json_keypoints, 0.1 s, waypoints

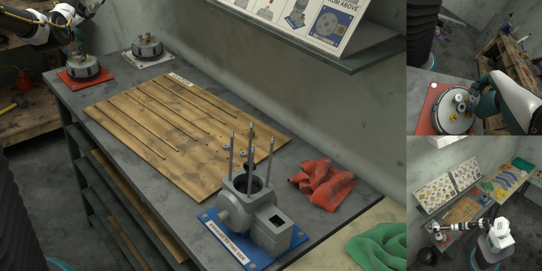R 519 -344 100, 0 0 -100, 2 100 0, 18, tips 15 30 125, 24 63 125, 6 64 126, -10 40 66, -22 39 59. Base. Camera -883 -508 759, 77 -17 -61, -21 -98 0
{"arm": {"points": [518.3, -344.3, 220.1, 518.5, -363.1, 100.0, 519.1, -324.7, 100.1], "thumb": [14.7, 30.1, 124.7], "index": [24.3, 63.1, 125.3], "middle": [6.1, 64.2, 125.6], "ring": [-9.9, 40.1, 66.0], "little": [-21.7, 39.3, 59.4]}, "base": [0.0, 0.0, 0.000]}

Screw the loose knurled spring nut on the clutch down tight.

{"arm": {"points": [519.1, -343.9, 219.9, 518.9, -362.5, 99.9, 519.9, -324.8, 100.0], "thumb": [14.8, 33.1, 124.7], "index": [23.8, 60.6, 125.3], "middle": [6.1, 61.1, 125.7], "ring": [-10.0, 39.9, 65.0], "little": [-21.3, 39.3, 59.0]}, "base": [0.0, 0.1, 0.000]}
